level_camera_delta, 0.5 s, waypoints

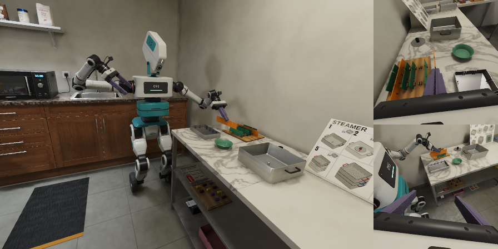R -393 147 1155, 73 66 16, 3 20 -98, 128. L 324 343 1228, 38 64 -67, -87 1 -49, 2. Base. Camera 466, 2 31 95, 100 -5 0

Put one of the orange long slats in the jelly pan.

R500500500 L369519506500506500498 B500500500
